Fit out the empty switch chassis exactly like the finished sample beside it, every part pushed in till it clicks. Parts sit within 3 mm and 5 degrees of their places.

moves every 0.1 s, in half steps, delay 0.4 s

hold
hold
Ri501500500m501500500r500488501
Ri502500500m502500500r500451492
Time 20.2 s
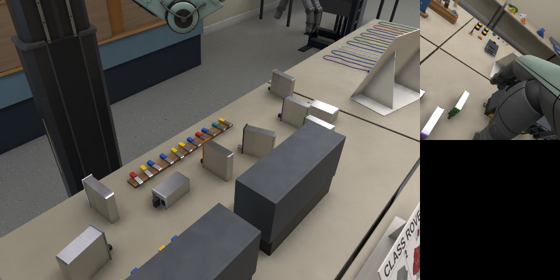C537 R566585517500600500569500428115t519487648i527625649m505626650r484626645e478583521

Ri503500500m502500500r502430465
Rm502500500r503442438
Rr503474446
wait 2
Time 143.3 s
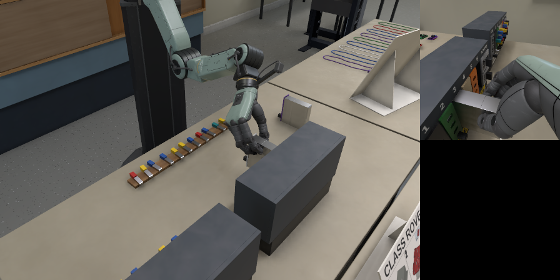C537 R537648439543582462434500425021t520534649i531575650m508574650r486552568e478637548

hold
hold
hold
hold
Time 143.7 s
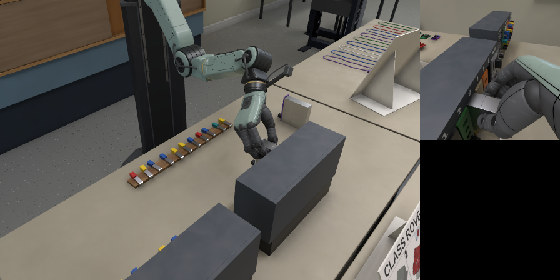C537 R542648434543582462434500425021t520534649i531575650m508574650r486552568e482632544

R500498500t501515496i499493498m500492497
Rt501500500i500500501m500499500
Rt500499500i500501500m500501500
hold
Rt500500499i500501499m500501499
Ri500501500
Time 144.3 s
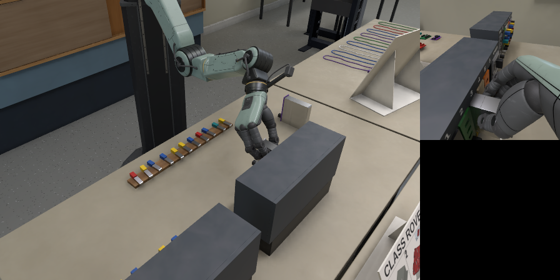C537 R543648434543582462434500425021t520534649i531575650m508575650r486552568e483632543

Rt500496500i500506500m500505500r500500501
Rt500493500i500508500m500508500r500498505
Rt500495500i500506500r500497508
Rt500499500r500497508
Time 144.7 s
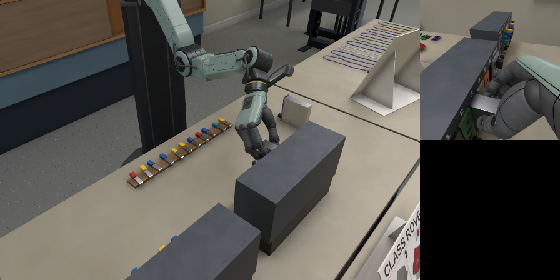C537 R543648434544582462434500425026t519532649i531577650m508576650r486552568e483632543

Rr500499506
Rr500500504
R489500510
R469500528
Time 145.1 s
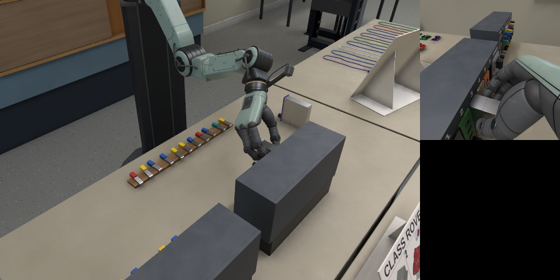C537 R543648434544582462434500425039t519526648i531584650m508584649r486550573e483632543

R455500540
R452500544
R468512541498500499500
R496534537494502494500
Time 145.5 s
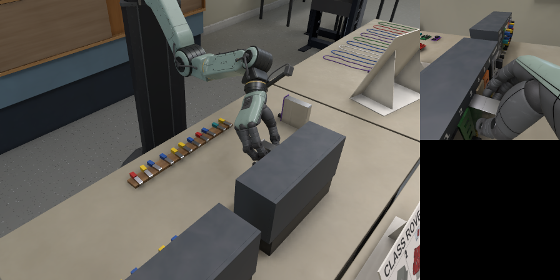C537 R542648435544582462434500425038t519527648i531584650m508585649r486549579e482633544

R519544526492502493500
R532540512494502494500
R539528493496502495500
R544514473
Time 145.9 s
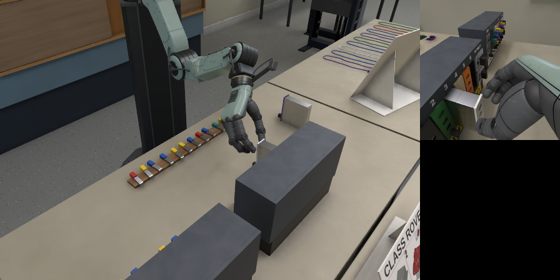C537 R533649444544581461434500425038t519527648i531584650m508585649r486549579e475640552

R543502463
R540498466
R530498474
R520498482i499501500
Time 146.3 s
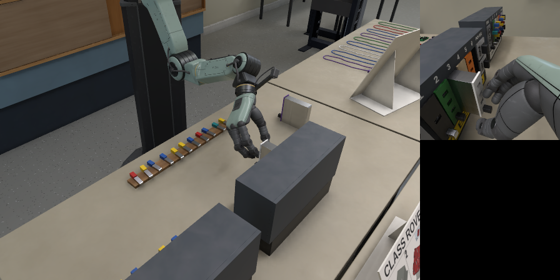C537 R539657447547577457433500426038t519527648i531584650m508585649r486549579e475643556

R514498485
R518500485
R519500484i502503501
R519502488
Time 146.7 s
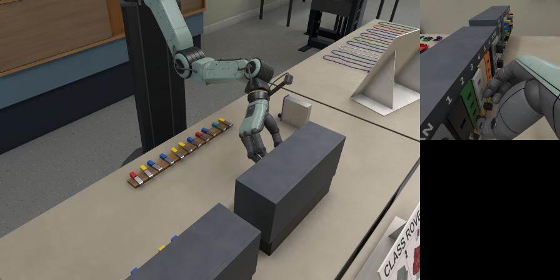C537 R547657439547577457432500426038t519527648i531584650m508585649r486549579e481636550

Ri504505502
Ri505506502
R518502490498494499500i506507502
hold
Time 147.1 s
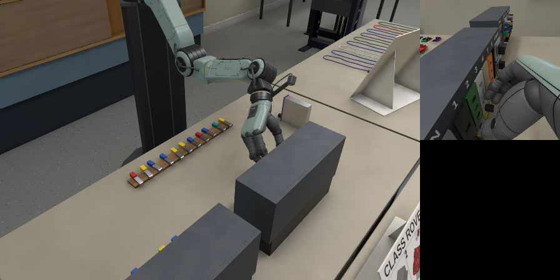C537 R548657438546577456431500427037t519527648i527581649m508585649r486549579e483634548

Ri505508502
R502500504t500497500i506512502m500504500
R479500534i507513502
R469498566498496499500i506510501
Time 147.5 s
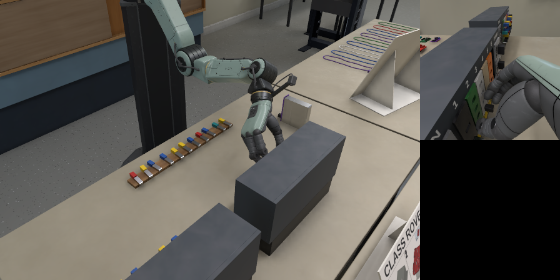C537 R548657438546577456431499428037t519527648i528582649m508585649r486549579e483634548

R489496592498498499500i499499499
R514490600498500496500i496495499
R531492599i496494499
R539496597498500499500
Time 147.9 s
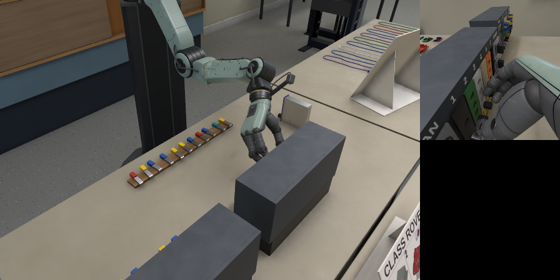C537 R547657441547577456432500427046t519525648i534592651m508588649r486549579e481638551

R541496598
R540492599498498496500
R540492599
R540494599499500497500
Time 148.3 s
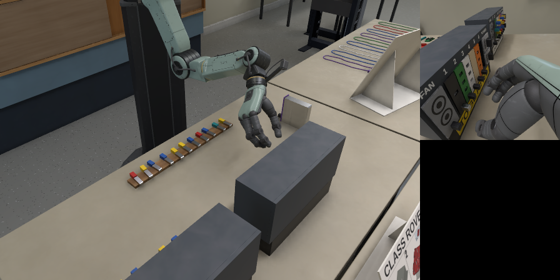C537 R549655462548575455432500426046t519524648i532590650m508589649r486549579e477645564

R542494600499500497500
R540494599499500497500
R539492598498500499500
R539492598498500499500
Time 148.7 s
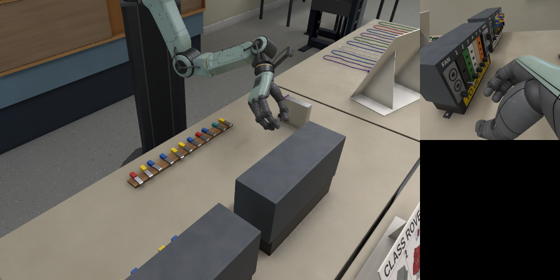C537 R558654483550573454433499426045t519524648i531588650m508589649r486549579e478647573

R540492599499500497500
R539492594499498497500
R534494584499498497500
R523496563
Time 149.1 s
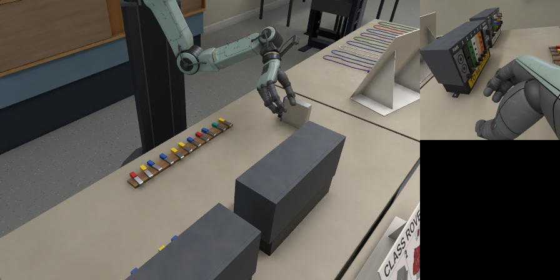C537 R567652504551571452432499427045t519524648i531588650m508589649r486549579e481647581

R510498530500500500500
R503500507
hold
hold
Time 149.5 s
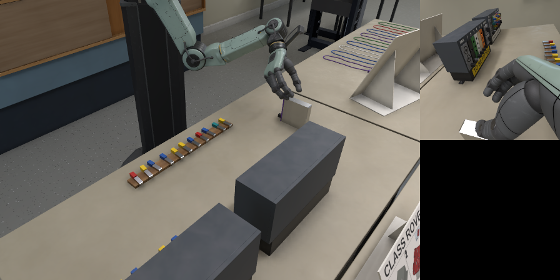C537 R575650524553570451432500426045t519524648i531588650m508589649r486549579e485646588

R498524499
R497548498501500498500
R497556498
R498552499
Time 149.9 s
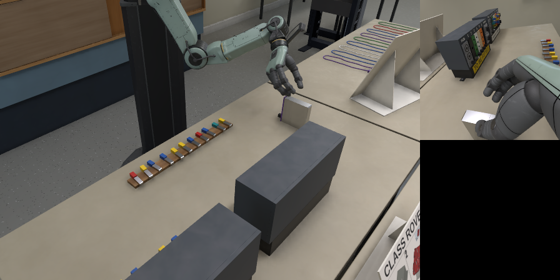C537 R577650528553570451432499426045t519524648i531588650m508589649r486549579e486646590

R500546500
R499536502
R499520502
hold
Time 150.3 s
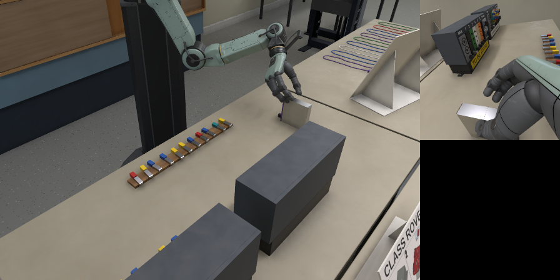C537 R576658528553569451432500426045t519524648i531588650m508589649r486549579e483647590

hold
hold
Rt500503500i500497500m500497500
Rt500504500i500496500m500496500
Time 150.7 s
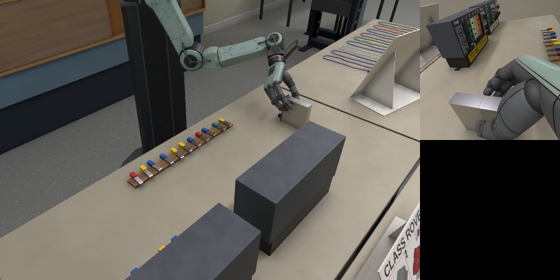C537 R576666528553569451432500426045t519524648i531588650m508589649r486549579e481648590

Rt500504500i500496500m500496500
Rt500504500i500496500m500496500
Rt500504500i500496500m500496500
Ri500496500m500496500
Rt500504500i500496500m500496500
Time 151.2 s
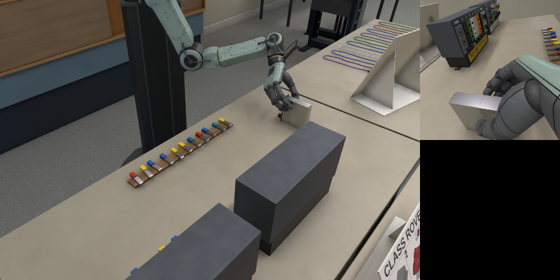C537 R576666528553569451432500426040t519526648i531586650m508586649r486549579e481648590

Rt500504500i500496500m500496500
Rt500504500i500496500m500496500
Rt500504500i500495500m500496500
Rt500505499i499498500m500499500
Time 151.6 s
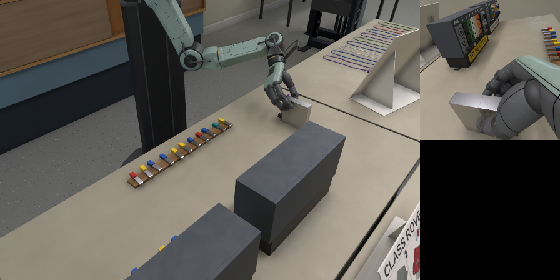C537 R576666528553569451432500426031t520531649i531581650m508581649r486549579e481648590

Rt501516495i498494498m500494497r500500497
Rt503527491i498488496m500489495
Rt503528490i498486495m499487494r500500496
R500486500t503528490i498484495m499486494r500500497
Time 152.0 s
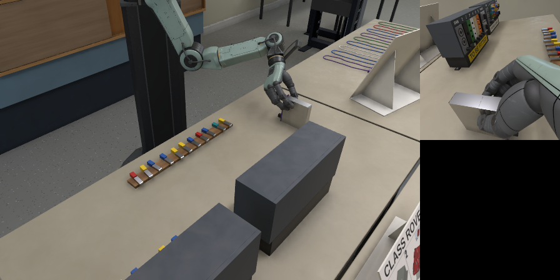C537 R576666528553569451432500426024t520533649i531577650m508577650r486549579e481648590

R500466500t503528490r500500497
R500438500m500486495r500501497
R498412499r500501497
R495400492
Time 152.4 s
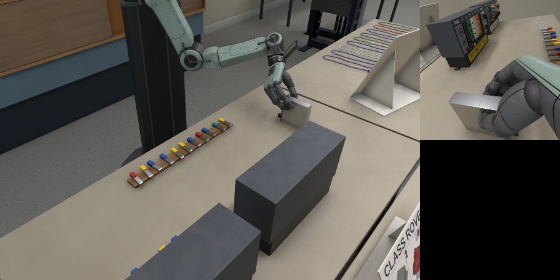C537 R576666528553569451432500426021t520536648i530577650m508577649r486549576e481648590

R490400482i498485495r500501497
R476420462
R459450436r500501497
R448478417498500499500
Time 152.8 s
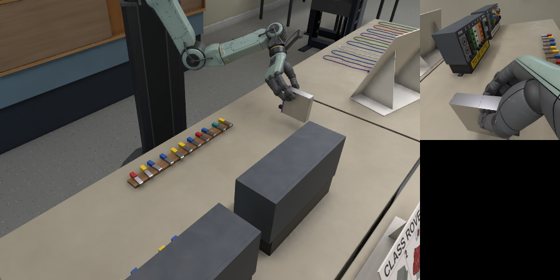C537 R576654528553570452433500426021t519536648i530576650m508576649r486550572e484647590

R442492411
R442496411
R443500412
R443500412
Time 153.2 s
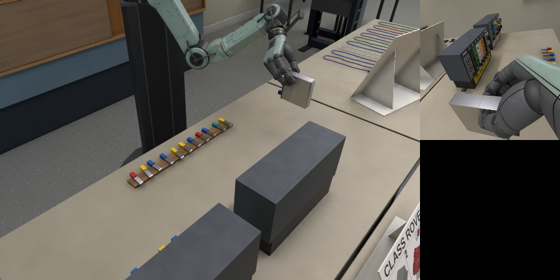C537 R571637520553570452433500426021t519536648i530576650m508576649r486551569e487645586

R443498412498500499500
R443498412
R442498411
R442498411
